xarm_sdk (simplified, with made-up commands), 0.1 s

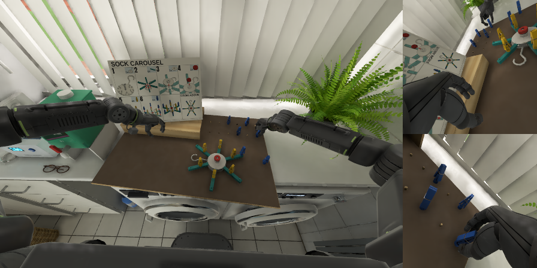R 613 -282 50, 2 -1 -100, 100 2 2, 24, tips 13 21 105, 19 57 105, 5 57 105, -9 33 56, -18 33 50. L 525 220 124, 0 0 -100, -71 70 0, 36, tips 12 -15 104, 20 -63 105, 6 -64 105, -8 -34 55, -18 -33 50. Base. Head 2 49. Camera 132 3 582, 65 3 -76, 4 -100 0
right.set_servo_cartesian([613.0, -282.4, 49.9, 179.0, 0.6, 91.4])
right.set_gripper_position(249)
right.move_thumb(12.7, 21.0, 104.9)
right.move_index(19.5, 57.1, 105.4)
right.move_middle(5.3, 57.3, 105.2)
right.move_ring(-8.6, 33.5, 55.7)
right.move_little(-18.3, 32.6, 50.3)
left.set_servo_cartesian([524.7, 219.7, 124.1, 179.9, -0.2, -134.8])
left.set_gripper_position(378)
left.move_thumb(12.4, -15.1, 104.4)
left.move_index(20.2, -63.3, 105.2)
left.move_middle(5.8, -63.6, 105.3)
left.move_ring(-8.0, -33.7, 55.3)
left.move_little(-17.8, -32.9, 49.8)
base.move(0.0, 0.0, 0.0)
head.move(2.2, 49.2)

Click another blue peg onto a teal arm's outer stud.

right.set_servo_cartesian([612.1, -282.5, 38.1, 179.0, 0.6, 91.3])
right.set_gripper_position(138)
right.move_thumb(12.6, 26.2, 104.9)
right.move_index(19.5, 52.7, 105.4)
right.move_middle(5.4, 52.9, 105.2)
right.move_ring(-8.7, 33.4, 55.7)
right.move_little(-18.0, 32.5, 50.2)
left.set_gripper_position(372)
left.move_thumb(12.5, -15.2, 104.4)
left.move_middle(5.8, -63.3, 105.2)
left.move_ring(-8.0, -33.7, 55.0)
left.move_little(-17.5, -33.3, 48.9)
base.move(-0.1, -0.1, 0.0)
